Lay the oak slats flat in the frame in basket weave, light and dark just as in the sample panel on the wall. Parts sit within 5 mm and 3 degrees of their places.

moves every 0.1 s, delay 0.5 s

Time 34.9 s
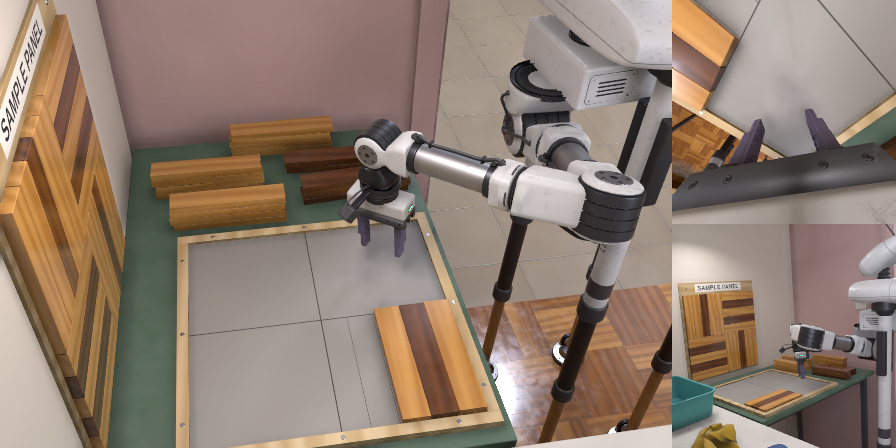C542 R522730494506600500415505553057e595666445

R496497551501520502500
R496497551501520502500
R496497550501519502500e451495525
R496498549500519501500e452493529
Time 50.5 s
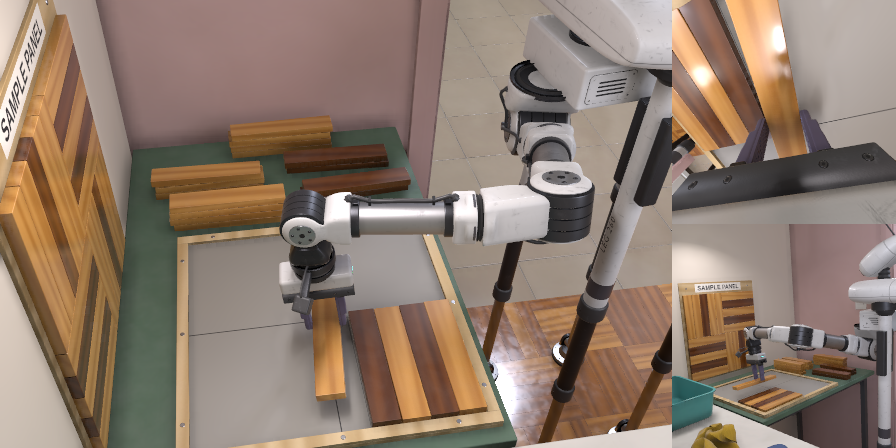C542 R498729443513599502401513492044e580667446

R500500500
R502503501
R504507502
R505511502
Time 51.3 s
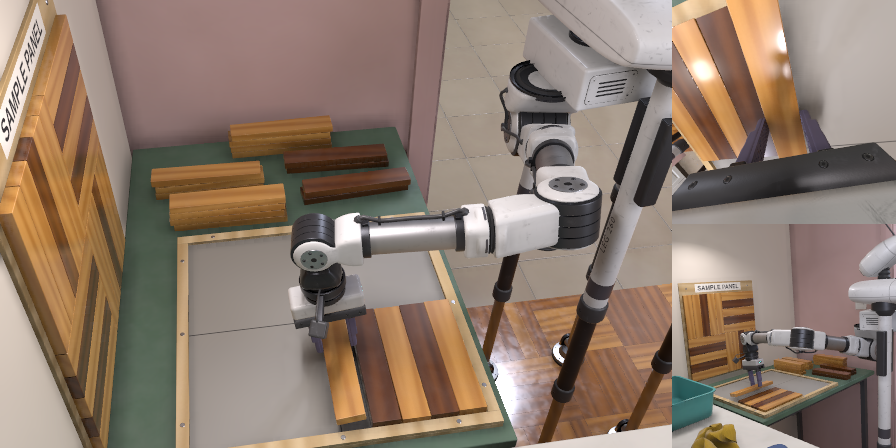C542 R502734438514599502402514486044e582668445

R501501500
hold
hold
R500500500500500500510
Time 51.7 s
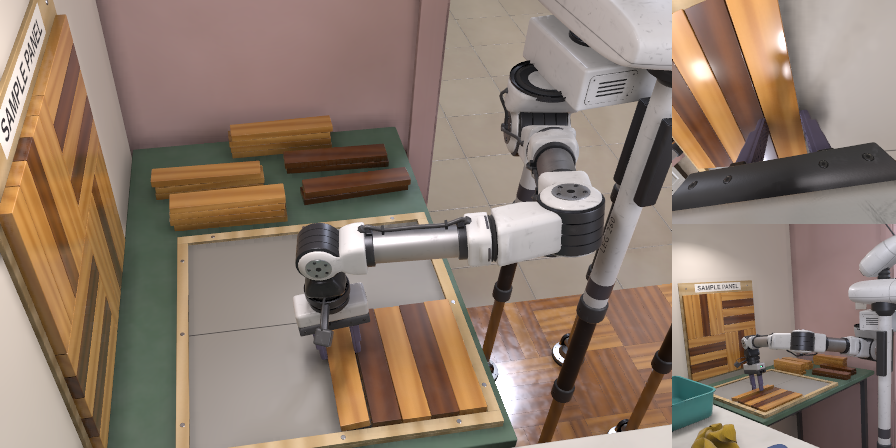C542 R503739438514599502402514486044e584671445

hold
hold
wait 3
R501500500
R504500501
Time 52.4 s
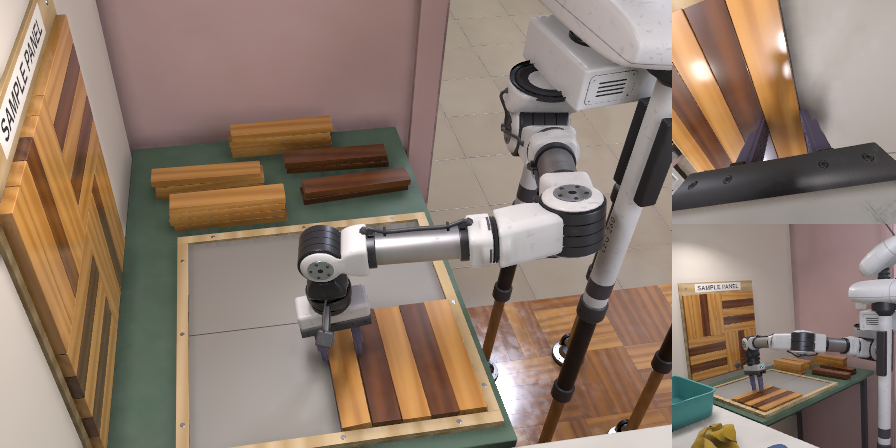C542 R503739438514599502402514486044e584671444

R505500501
R504500501
R500496502
R496488504500501501500
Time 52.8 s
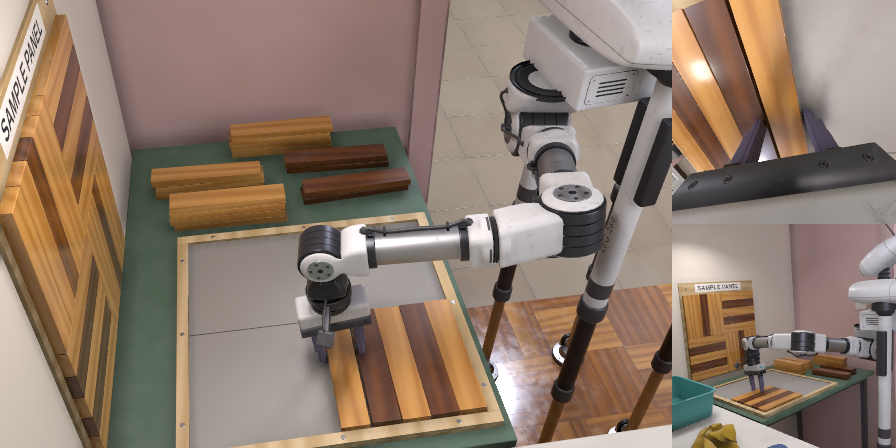C542 R503739438514599502402514486054e584671444

R489483514501506501500e492490503
R481483529502512501500e484491504
R474487542502516501503e479495504
R472492548502518502500e476499504
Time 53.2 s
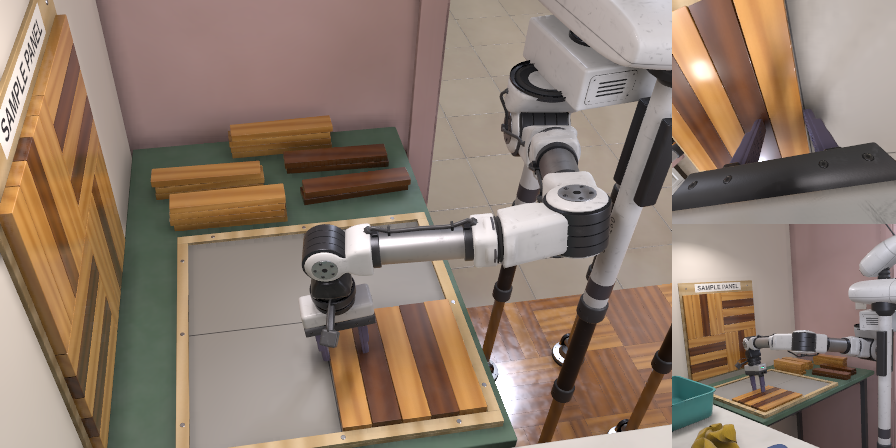C542 R505739439514599502402514486054e586671444

R472495549502519502500e473500505
R472496550502520502500e470500507
R472496549502520502500e467500509
R472495549502519502500e467502510
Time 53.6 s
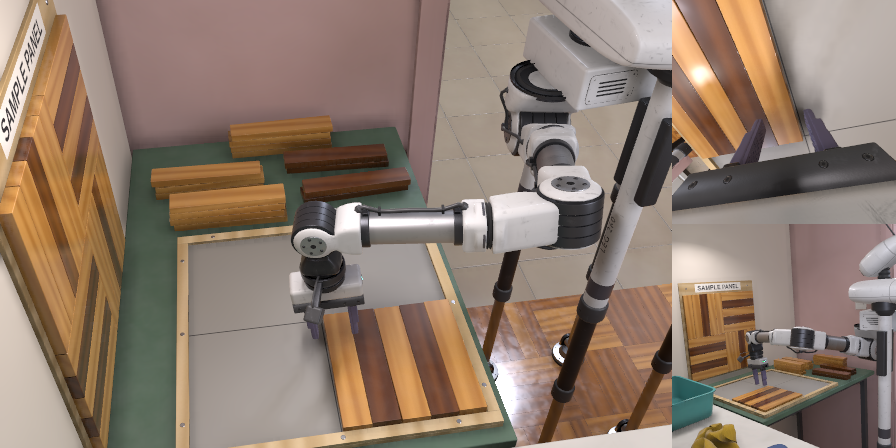C542 R499733447512599502401512497054e583668445

R472495549502519502500e465502512
R472496550501519502500e465502514
R472496550501520502500e463502517
R472496549501520502500e463503519
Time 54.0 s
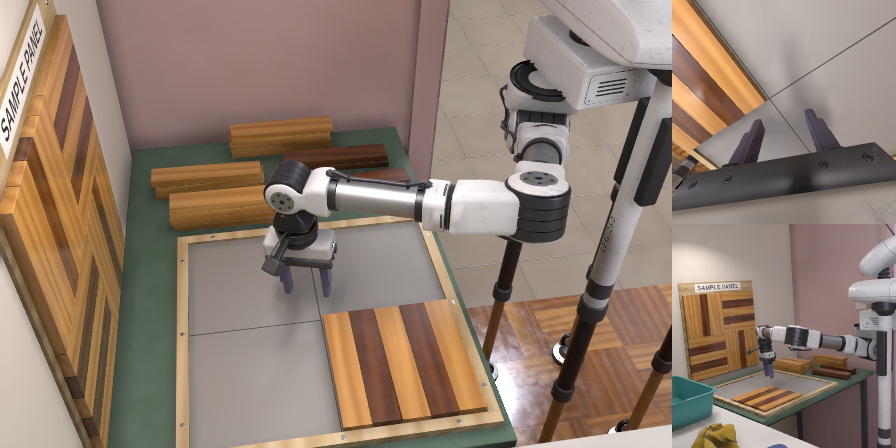C542 R488731468510600501404509525057e571668448

R472495549501519502500e463502522
R472496549501519502500e463501525
R472495549501519502500e464501527
R472495549501519502500e465502529
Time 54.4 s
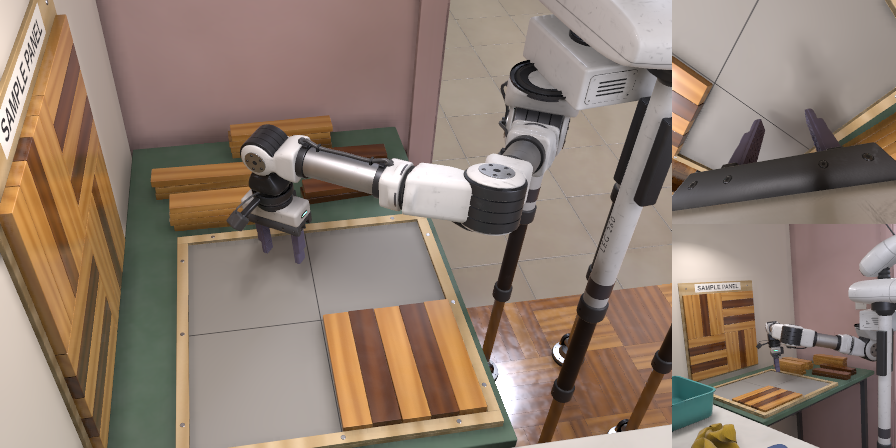C542 R478729485508600501412507548057e557668453

R472496549501520502500e465504532
R472496549501520502500e467502535
R472495549501519502500e468502538
R472495549500519502500e470502541
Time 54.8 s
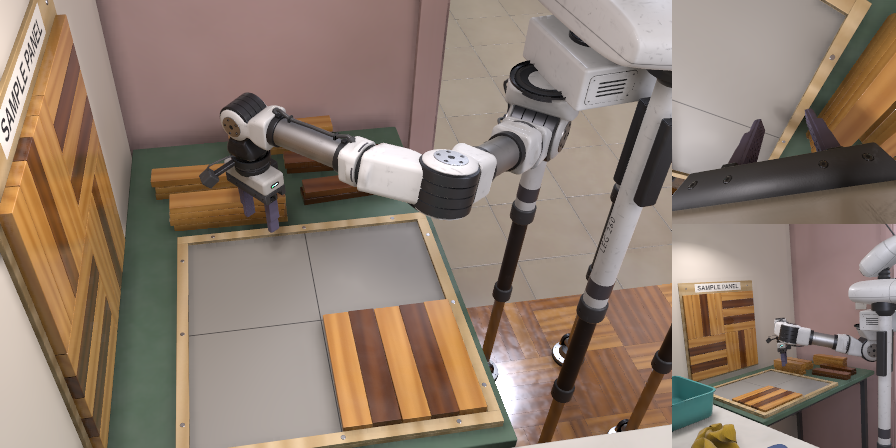C542 R465727509506600500432504573057e541669462

R473497549500519502500e472503543
R473500548500519502500e475504544
R478504539500515502500
R485510526500510502500
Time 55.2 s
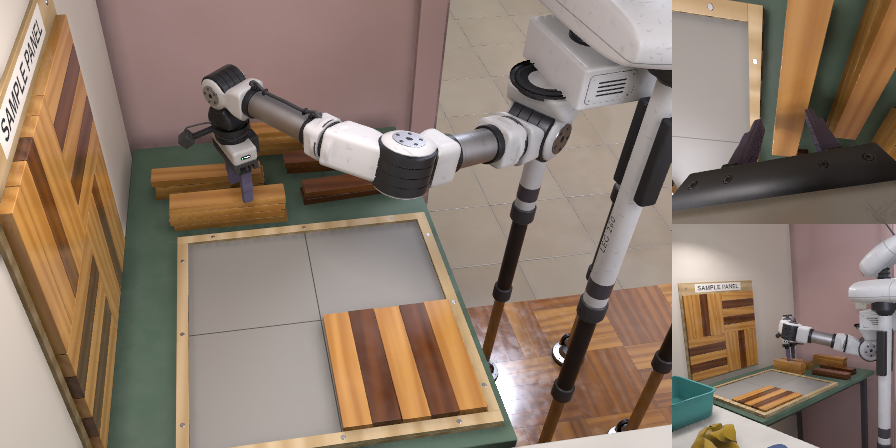C542 R453725529503600500455501589057e526670476

R492511512500505501500
R497506504500502501500
hold
hold
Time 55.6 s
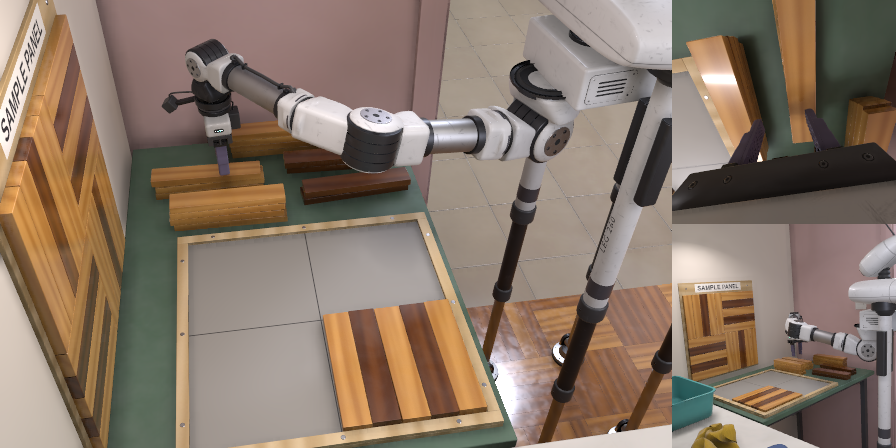C542 R442724549501600500481500598057e514671494

hold
R500510500
R501520499
R501520499
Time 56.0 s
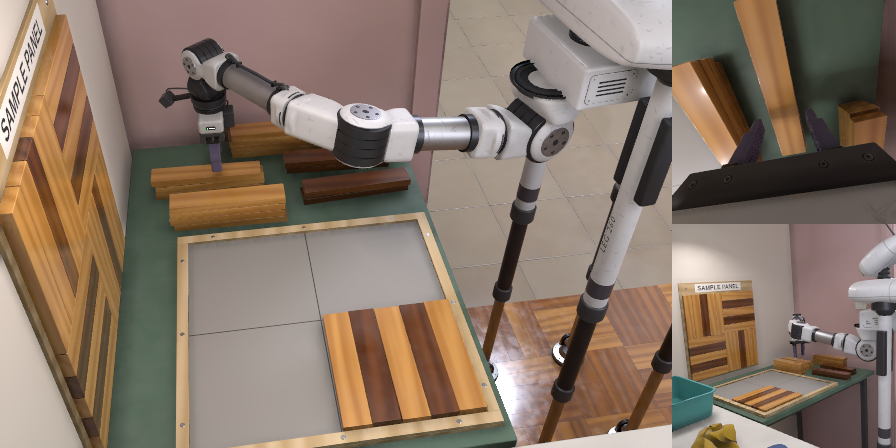C542 R439727554500600499488501599057e511674501

R500511499
R500504500
R500502500
hold
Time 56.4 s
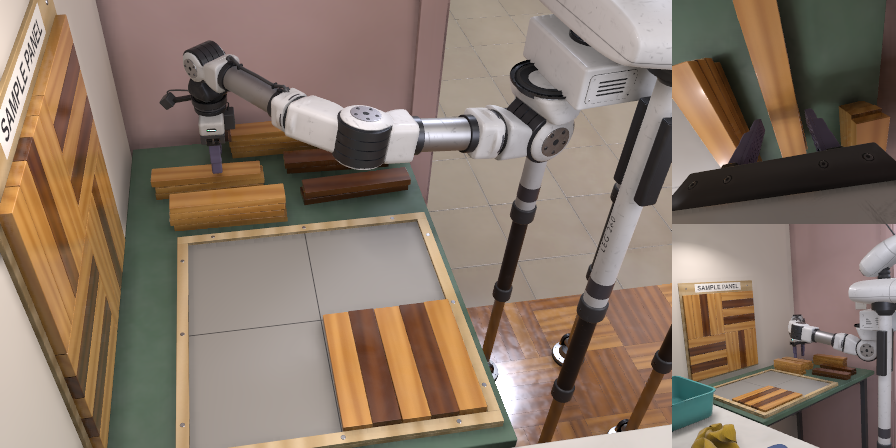C542 R439730554500600500488500599057e511675501

R500500500500500500478
hold
hold
hold
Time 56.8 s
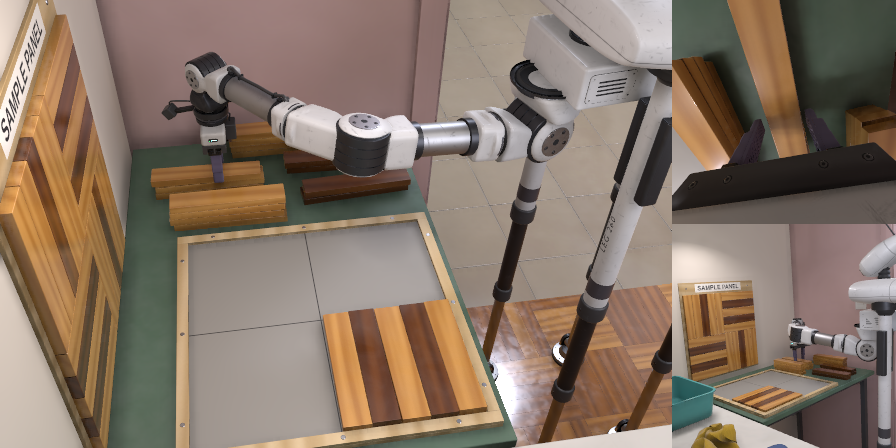C542 R439734554500600500488500599057e511678500

hold
hold
hold
hold
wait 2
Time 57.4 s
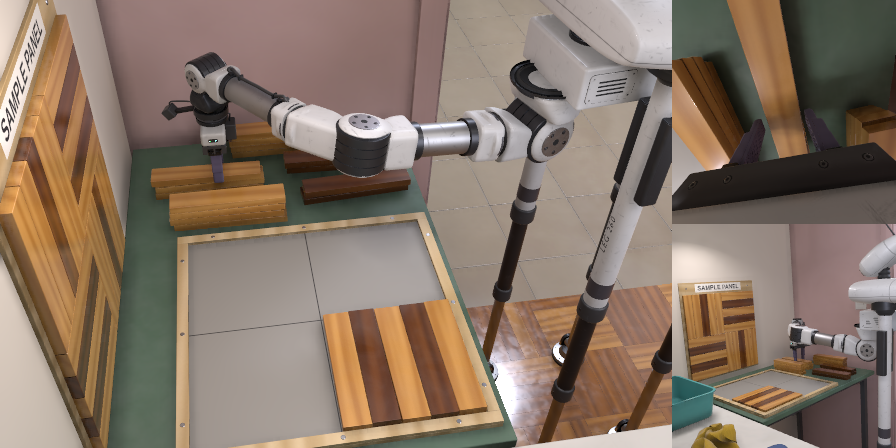C542 R439734554500600500488500599049e511678500

R501491499
R501481496e502489499
R504470485e507482491
R508467472e512481481
R512477458e517488469
R514491450e522495462
R515501446e525499460
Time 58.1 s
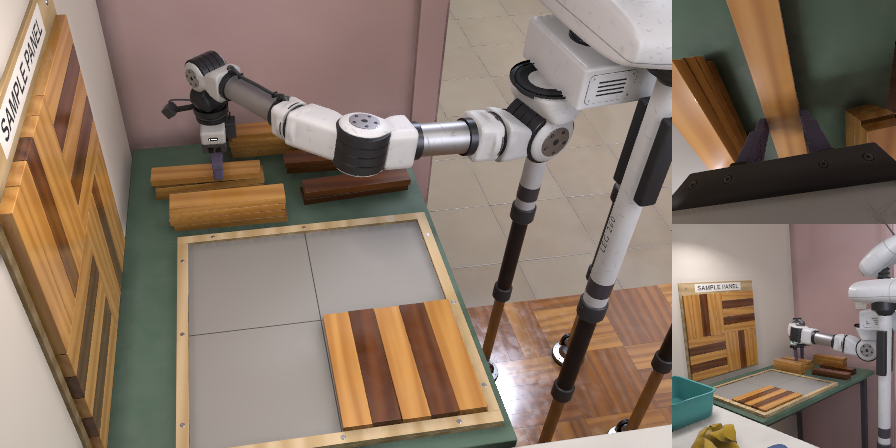C542 R439732554500600500488500599044e511677500

R516503445e526500462
R516503445500499499500e527501465
R516503445e527502468
R516504445e528502470
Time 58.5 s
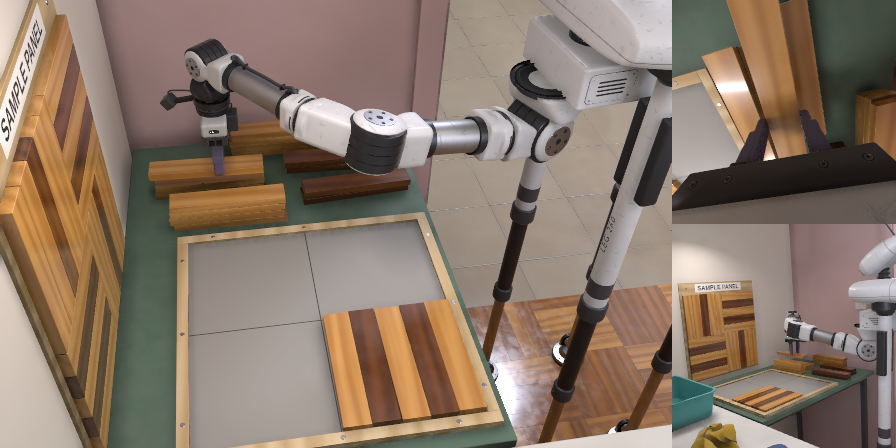C542 R443722541499600499488501599044e516671492

R516504445e528502472
R515503445e528502475
R515503445e528503477
R516503445e527504479
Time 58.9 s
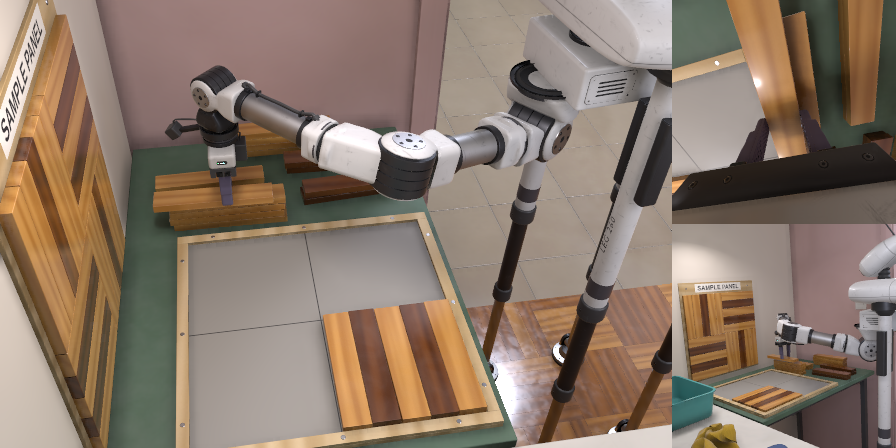C542 R449723518500600500487500599044e526671476

R516503446e525503482
R516503446e525503484
R515503445e524503486
R515503444e523505487
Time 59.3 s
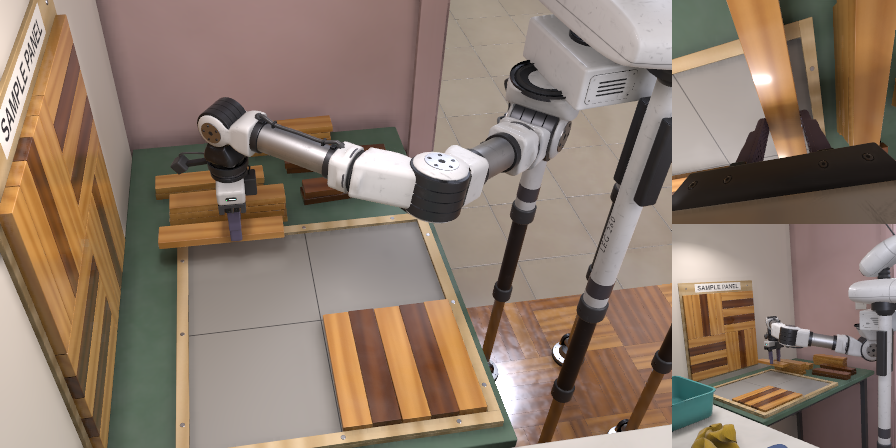C542 R456724495500600500487500599044e538672464

R516503445e520504489
R516503446500499500500e518503491
R516503445e516502493
R516503445
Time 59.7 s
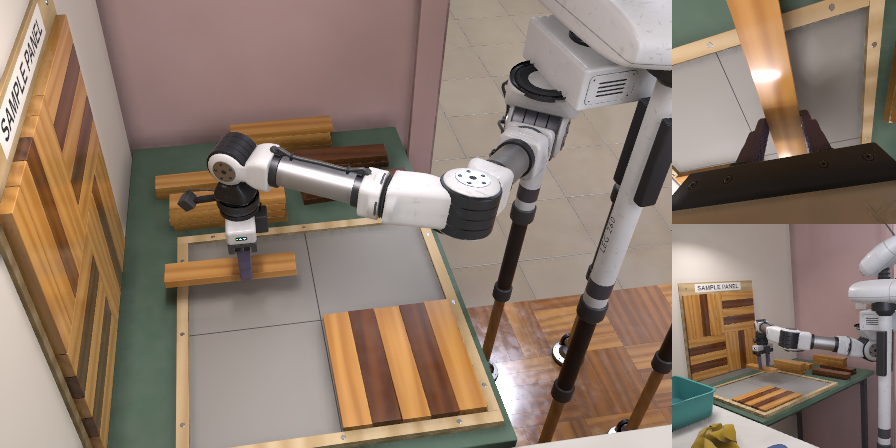C542 R461726475500600500487500599044e549673456

R515503445
R515503446
R516503446e503503498
R516504447499499500500e502501500
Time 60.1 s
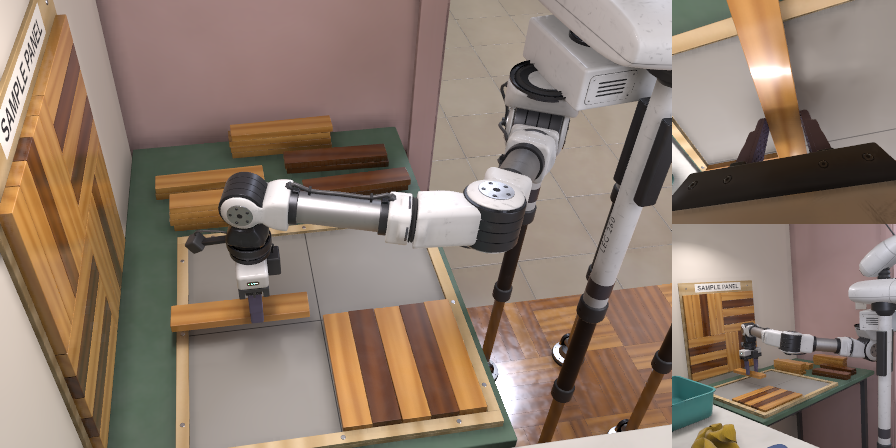C542 R469727449500600501486500599044e557675451

R514505450e498503502
R510509463e495505502
R506510477
R502507490
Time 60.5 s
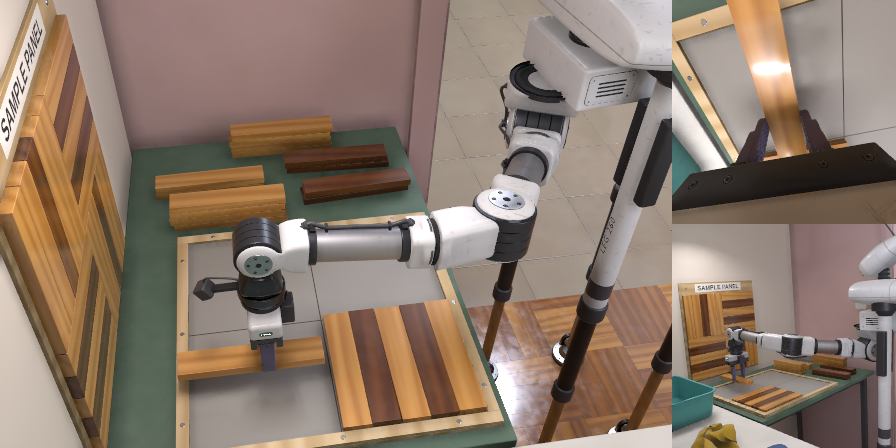C542 R475729426500600501486499599044e561678449

hold
hold
hold
R501504499
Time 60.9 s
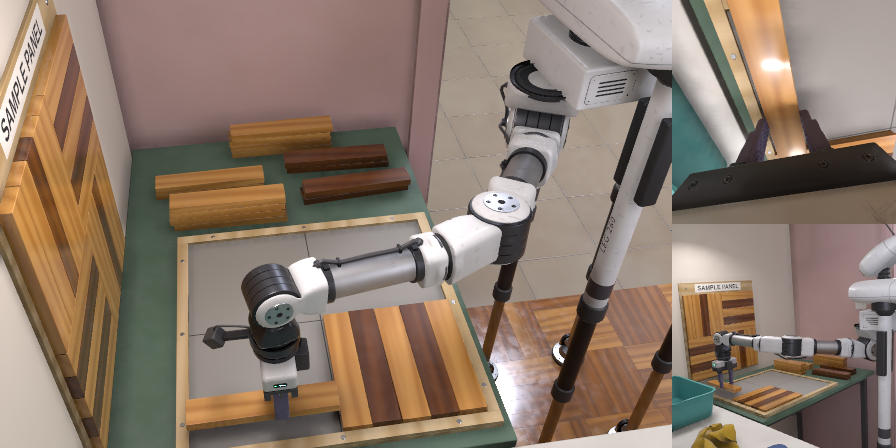C542 R480732408501600500485500599044e560679449

R501510498500500501500
R501514497
R501513497
R501510497
R500508498
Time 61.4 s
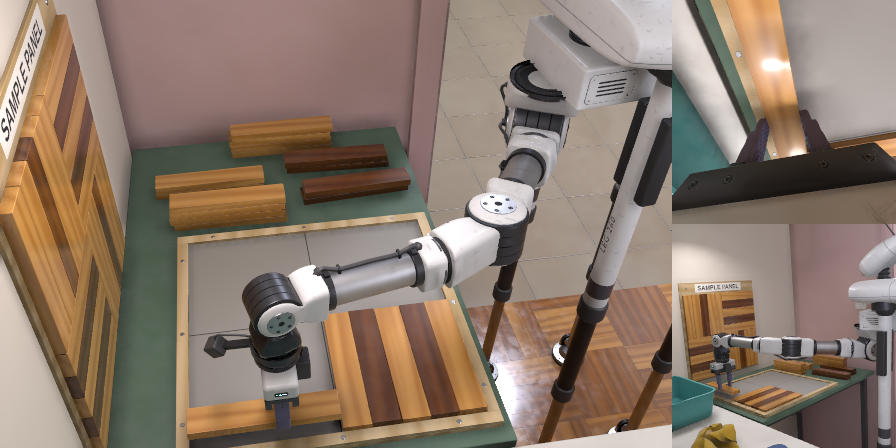C542 R480733406501600500485500599044e559680450

R500504499
hold
hold
R500500500500500500510
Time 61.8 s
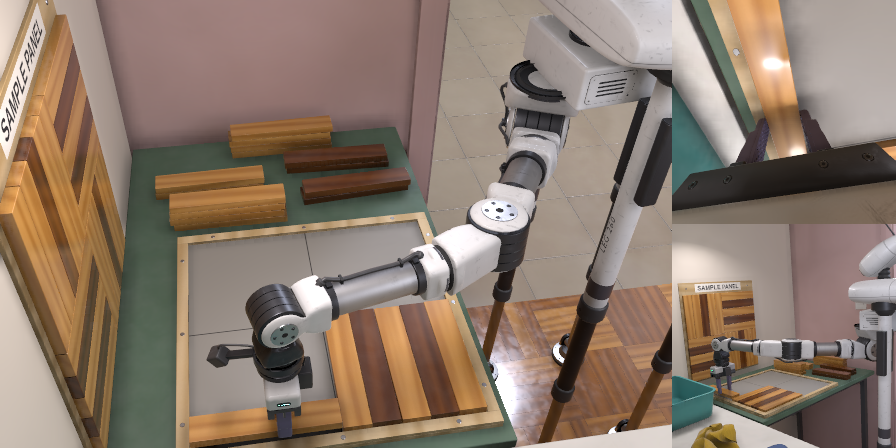C542 R481738405500600500485500599044e560683449

hold
hold
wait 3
R500500499
R501500496
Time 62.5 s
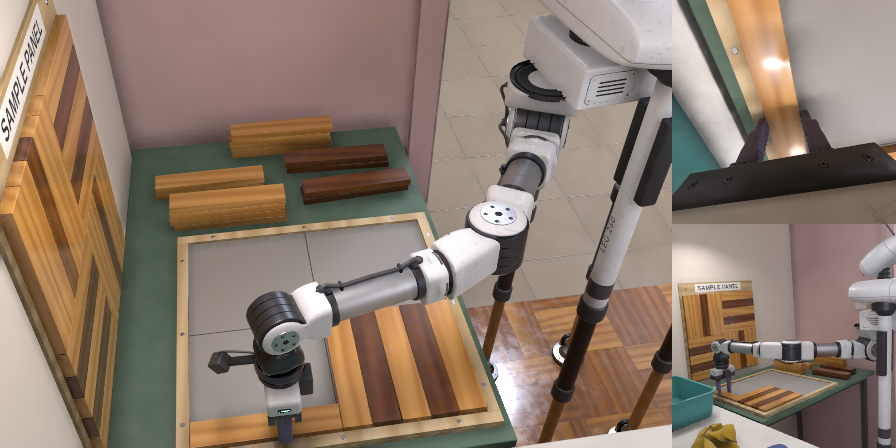C542 R481740405500600500485500599044e559684449

R501500496
R500500497
R499496501
R499489505
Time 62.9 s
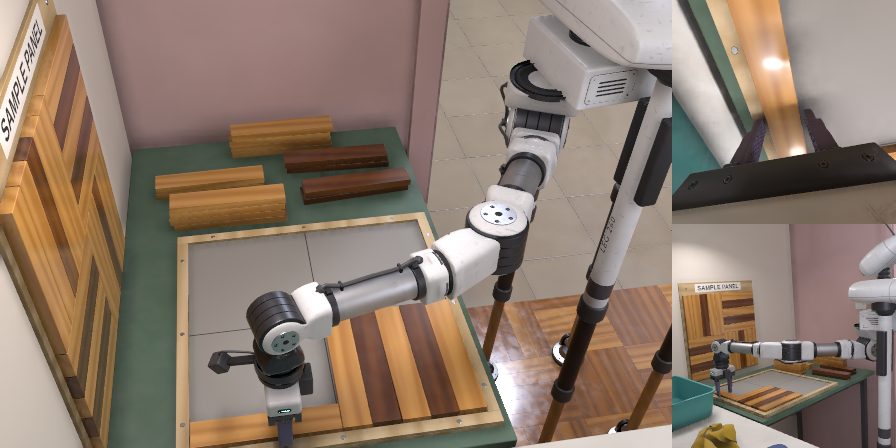C542 R481740405500600500485500599054e560684449

R497484516
R493482532e510488497
R490486545500500500503e510488497
R488490551e507492498
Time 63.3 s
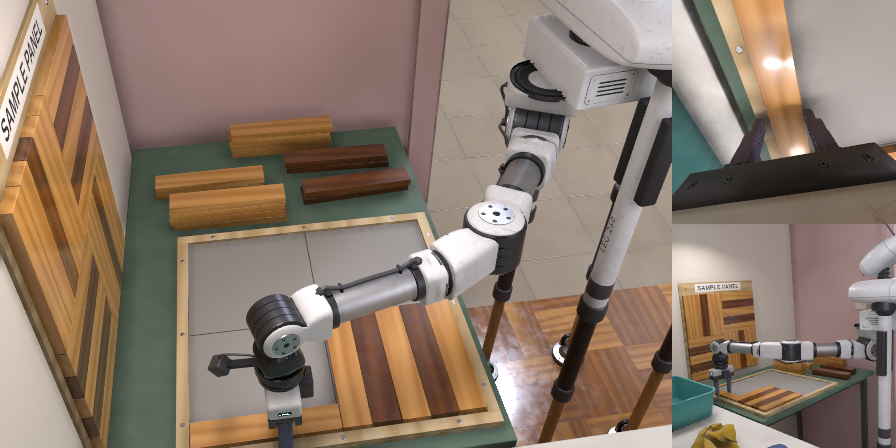C542 R481740404500600500485500599054e559684449

R488494552e505493500
R488495553
R488495554
R487495554
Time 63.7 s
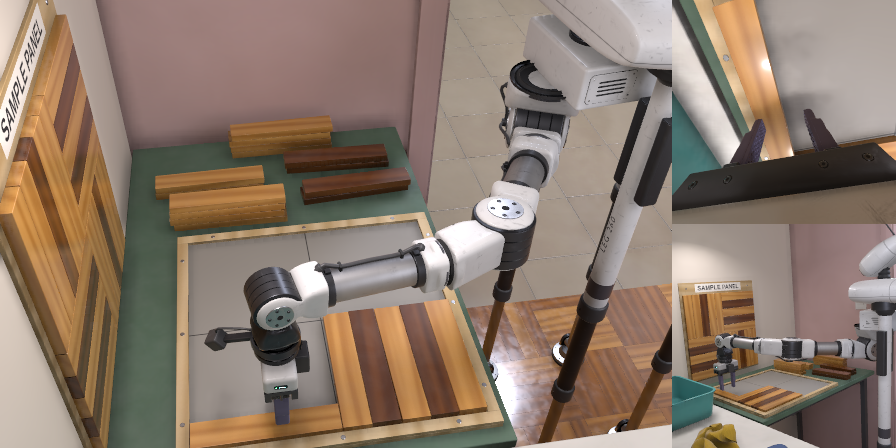C542 R479733413500600500485500599054e561681448

R487495554e488493505
R488495553e487492506
R488495553e485494507
R488495553e484496508
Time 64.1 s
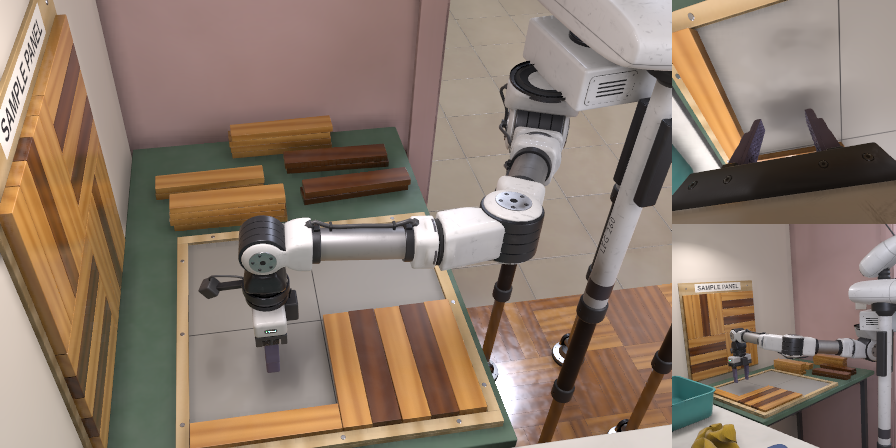C542 R475731435500600499485501599057e564678448

R488495554e480496510
R488494554e478495512
R487495554e476495514
R487495553e474495516
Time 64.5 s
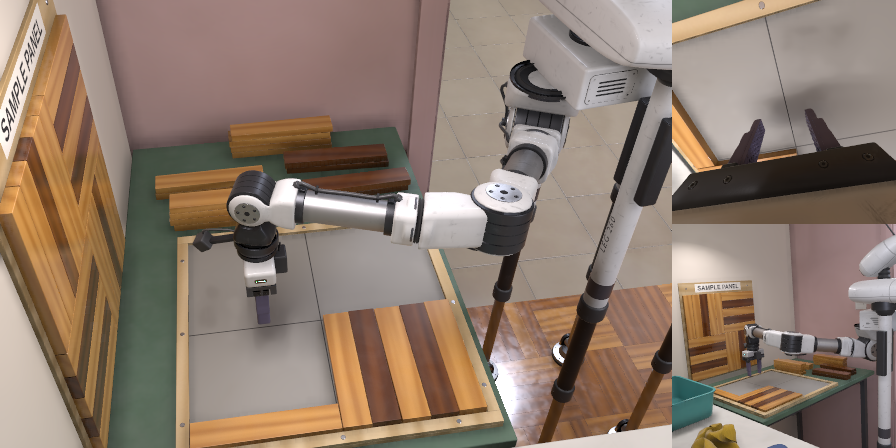C542 R469728457500600499485501599057e560675450

R488495553e474496517
R488494553e474496519
R488494553e473496521
R488495553e473496523
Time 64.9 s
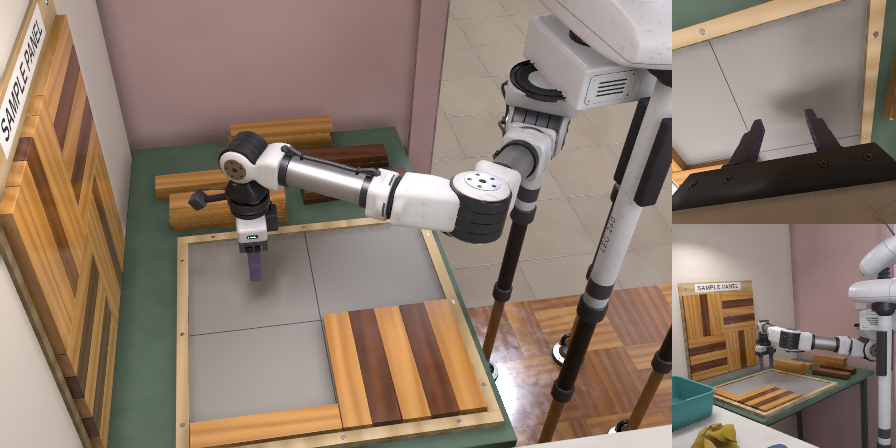C542 R465726479500600499485501599057e552673454

R488496553e473496525
R489497551e474497526
R490500542e478499523
R493505529
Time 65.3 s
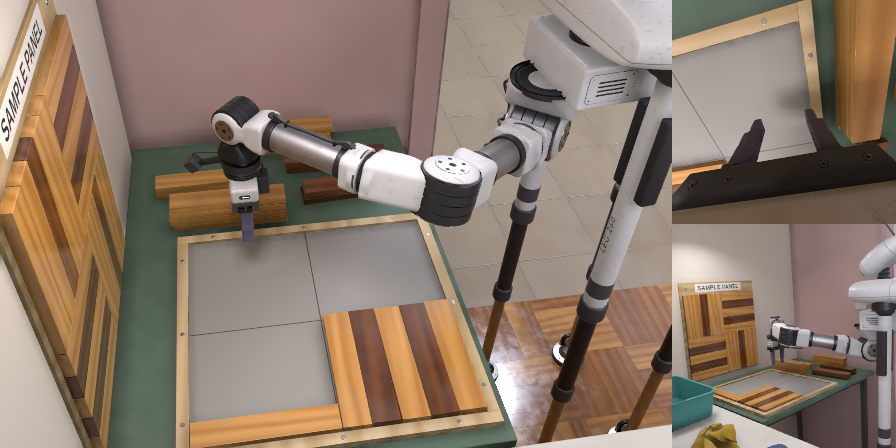C542 R459724502500600499485501599057e541671461

R496507516
hold
R500501501
hold
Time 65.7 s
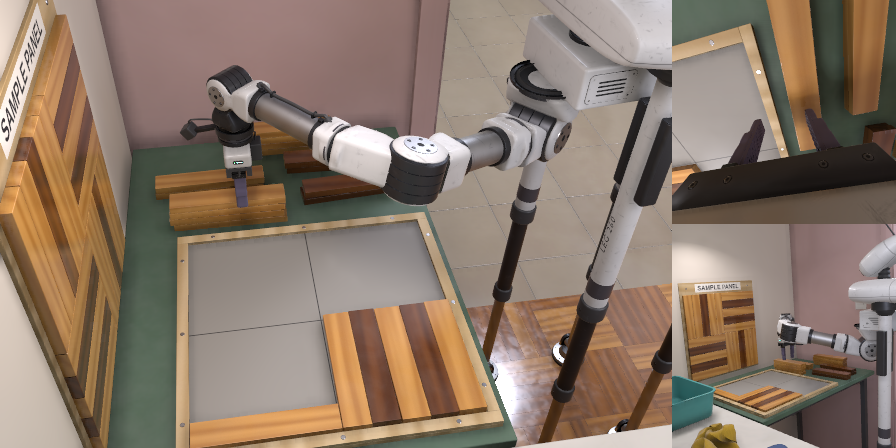C542 R455723523500600499485501599057e530670472

hold
R500509500
R501517500501500499500
R501517500
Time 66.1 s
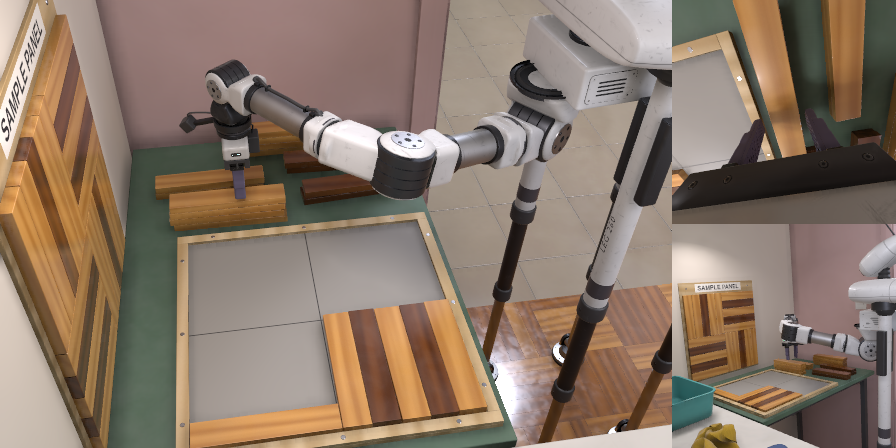C542 R453724529500600499485501599057e526671477

R501510500
hold
hold
hold
R499500499500500500478
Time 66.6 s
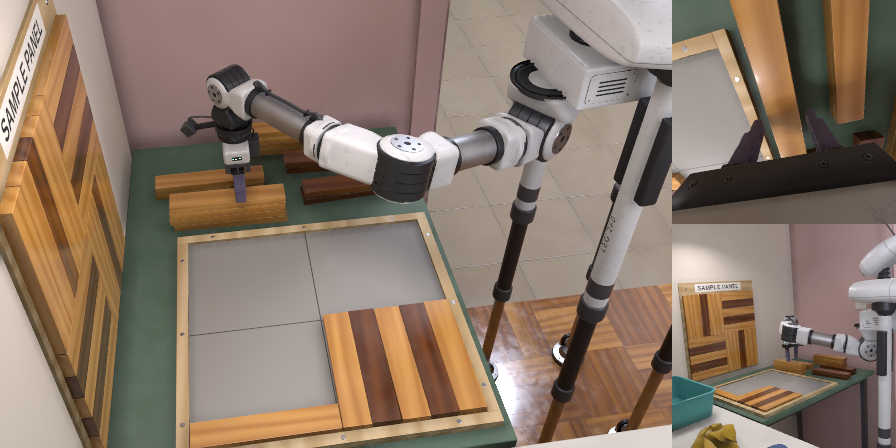C542 R453727529500600500485500599057e526673476

hold
R500500500
hold
hold
hold
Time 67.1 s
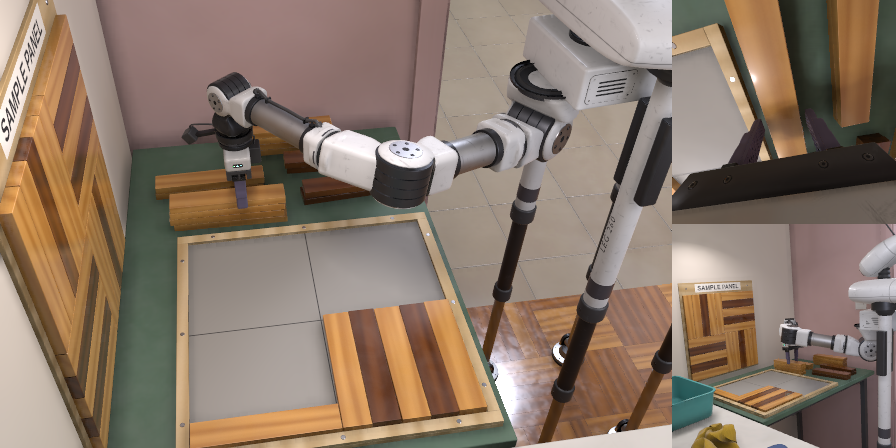C542 R454730529500600500485500599057e526674476

hold
hold
R501492496
R502485489e506490496
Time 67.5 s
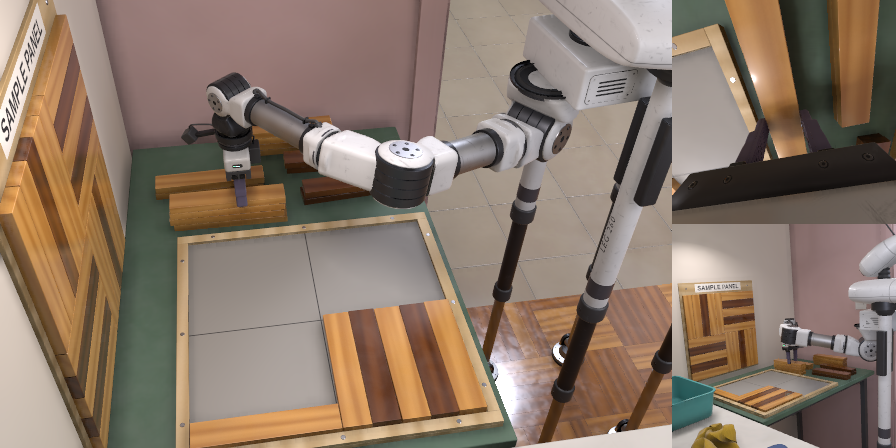C542 R454731529501600500485500599045e525674476

R506484472499500500500e515488487
R510490456498500500500e522492479
R513496447498500500500e526497475
R513501444498500500500e528500475
R513502444498500500500e528500477
R513502443497500499500e528501479
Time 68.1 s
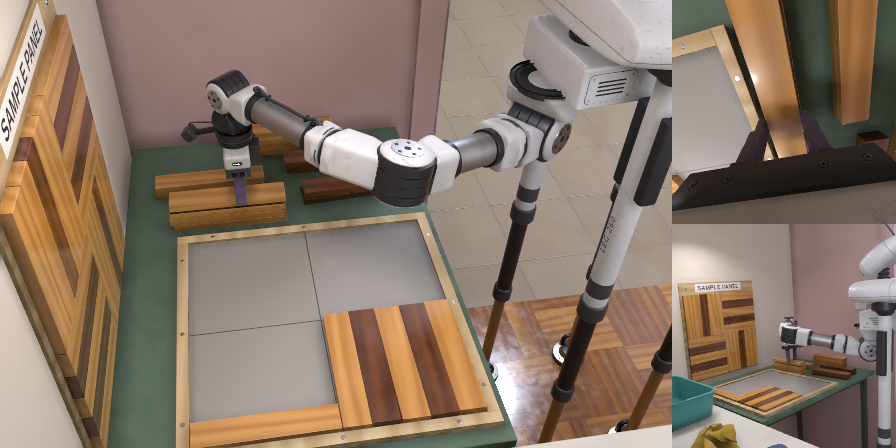C542 R454728527500600500485500599044e527673475

R513503443e525501482
R513504443498500500500e525502483
R513503443498500500500e525500485
R514502444497500500500
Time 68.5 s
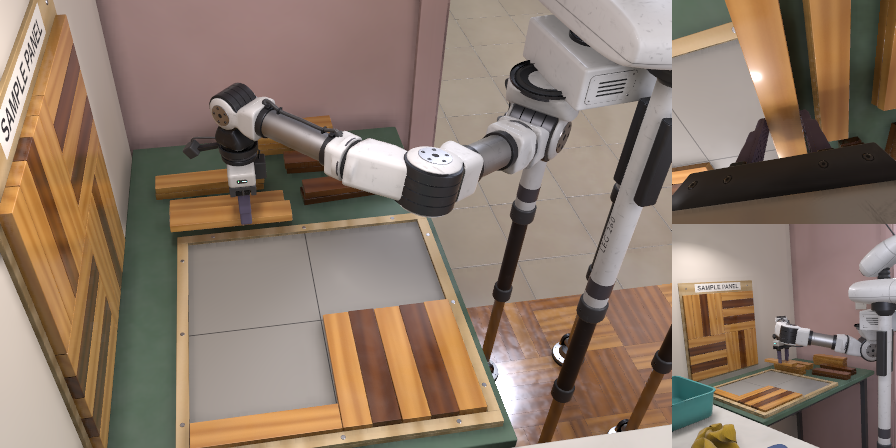C542 R458725510500600498485502599044e537671465

R513502444497500500500
R513503443497500500500e520502490
R513503443e517500492
R513502444498500500500
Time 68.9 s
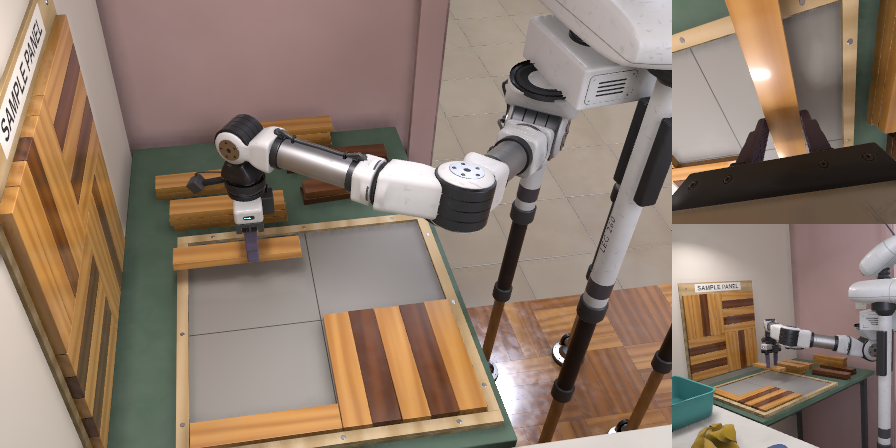C542 R464727483501600495485505599044e548671457

R513502444497500500500
R513503444e511503495
R513504445497500499500e508502497
R512505449e505503498
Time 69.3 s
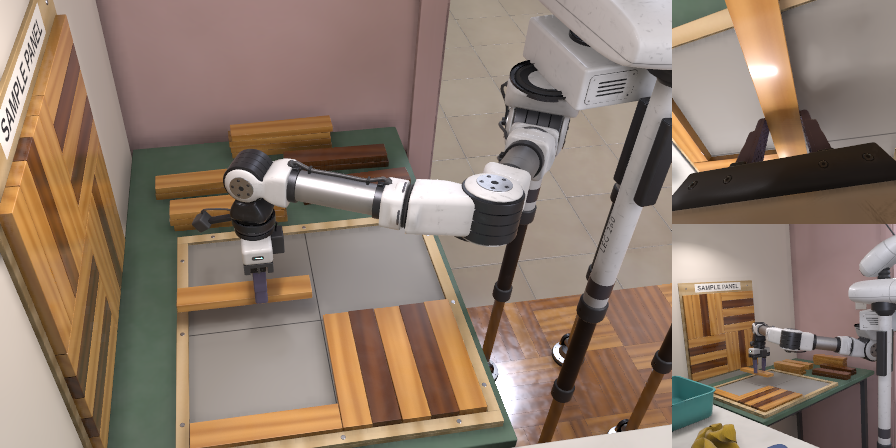C542 R469728460501600492486508599044e557673452

R509508462498500500500
R506509476
R503506489
hold
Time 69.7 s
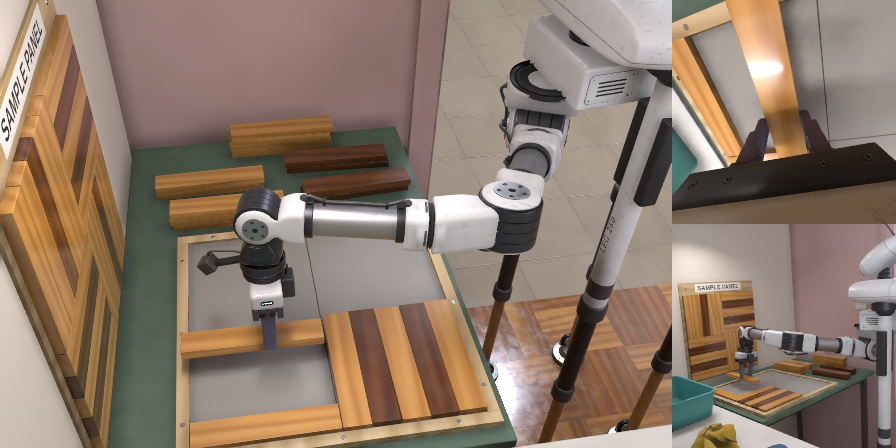C542 R475729436502599489486511598044e563674449

hold
hold
R500510498499499500500
R501518495
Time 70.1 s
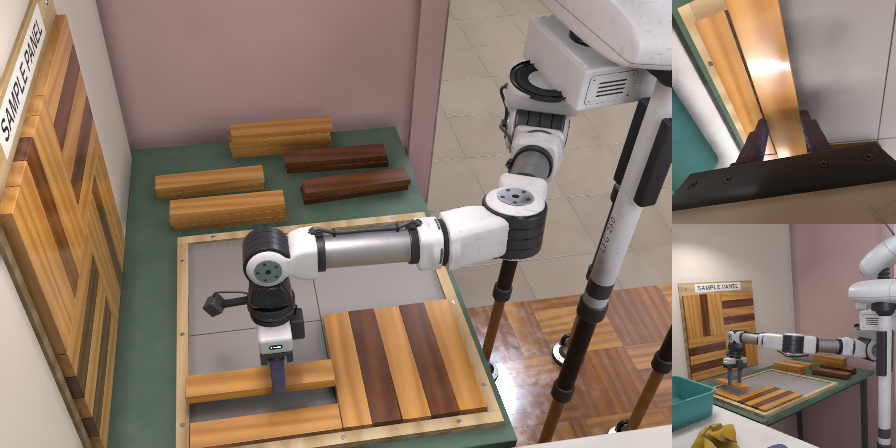C542 R479733420502599487486513598044e565676448

R501518495
R501510496
hold
R500501500
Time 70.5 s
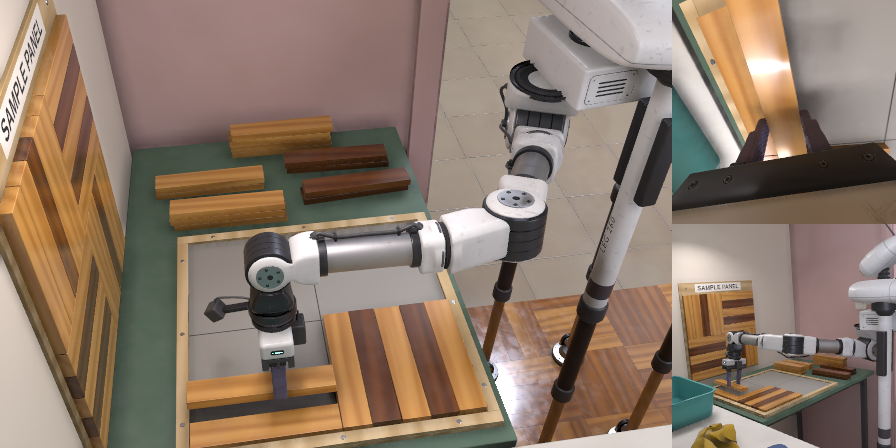C542 R479733419502599486486514598044e565676448

hold
hold
R500500500500500500510
hold
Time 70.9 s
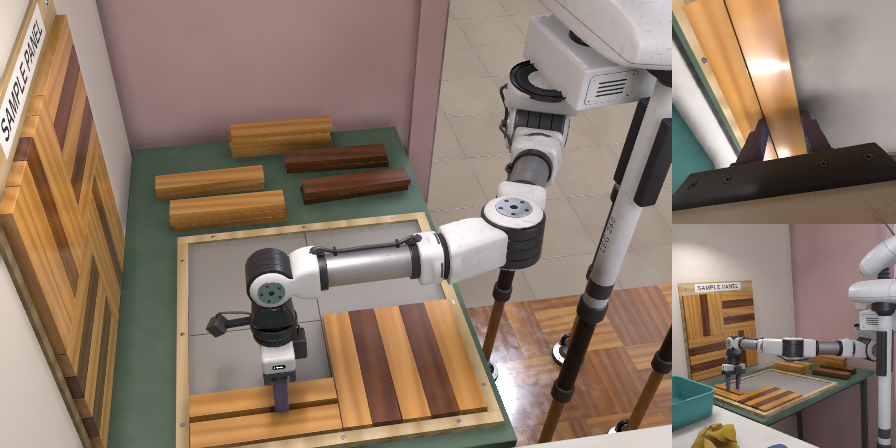C542 R479739417502599486485515598044e565680447

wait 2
R500500498
R501500495
R501500494
R501500495
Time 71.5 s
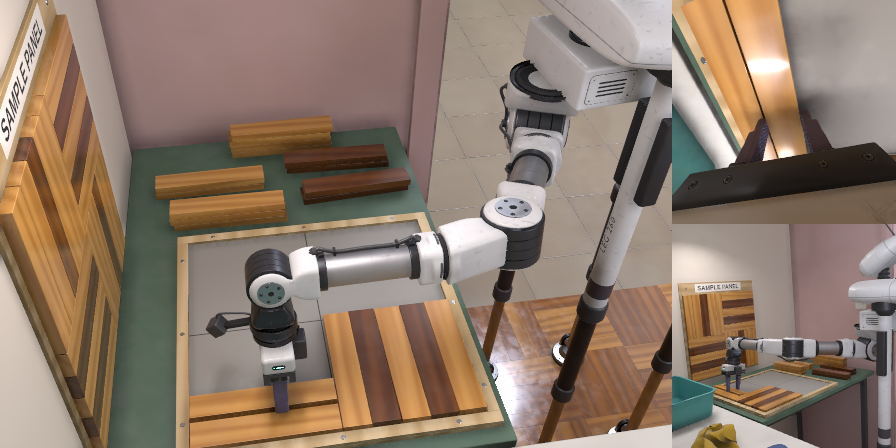C542 R479740417503599486485515598053e565680447

R501497500
R501490506
R504484518501500501500e509489498
R508484533e516485497
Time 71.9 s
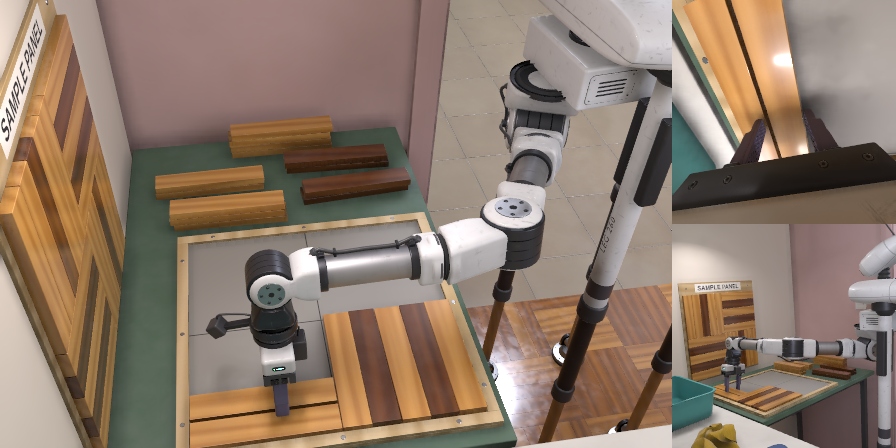C542 R479739416503599486485515598054e564680447

R512488545501499500503e520488496
R514494551502499500500e519493496
R514498554e518493497
R515499555502500500500e515494498
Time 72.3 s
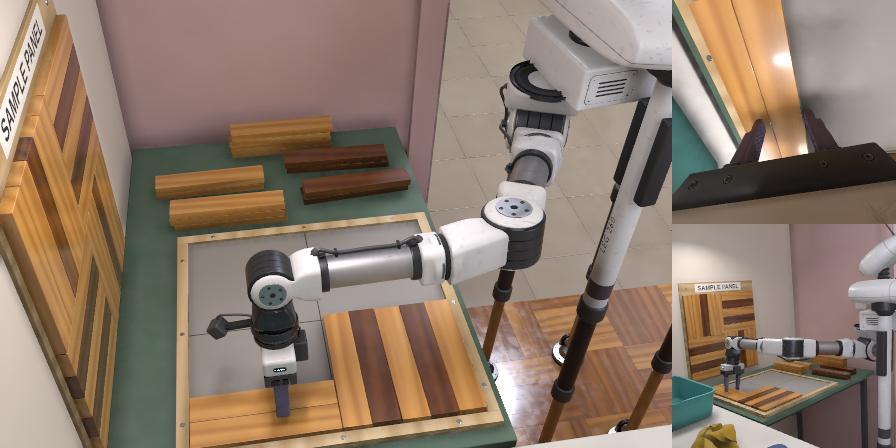C542 R480738416503599486485515598054e565680447

R515498555502500500500e511495499
R515499554503499500500e509497499
R514499555503499500500e505496500
R514498555e501494501
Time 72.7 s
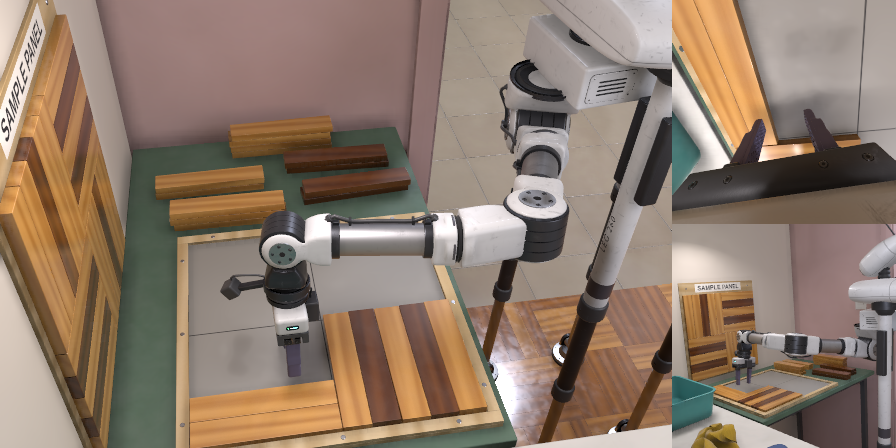C542 R484733432502599487484513598057e573675446

R515499555502500500500e499496501
R515499555503500500500e497497501
R515499555e494496502
R515499554502499500500e490496503
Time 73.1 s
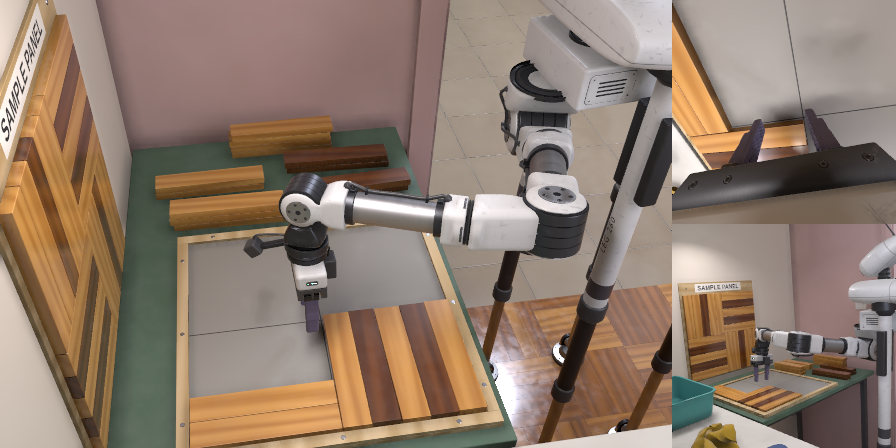C542 R491732455501599489484511598057e578672445

R515499554502499500500e486496504
R514498555e482495505
R514498555502500500500e479494507
R515499554503500500500e477495508
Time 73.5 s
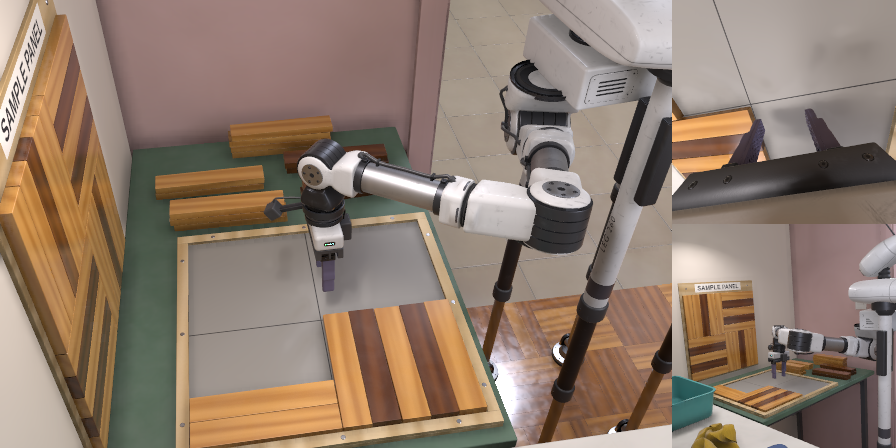C542 R497732477501600492483508598057e578670446

R515498554e474495509
R515498554502499500500e469494513
R514499554502499500500e467492516
R514499554502500500500e464492519
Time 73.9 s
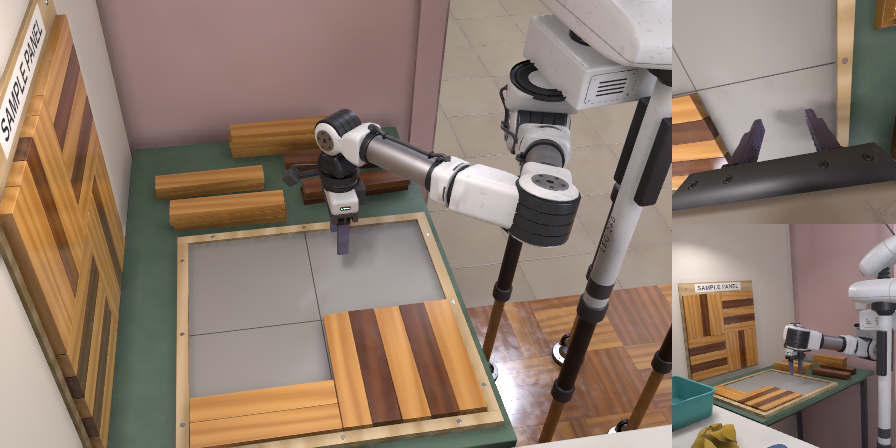C542 R503731500501600493482507598057e573668447

R515499553502500500500e463492522
R515500552502500500500e463492525
R512503543502500500500e468494524
R508507530
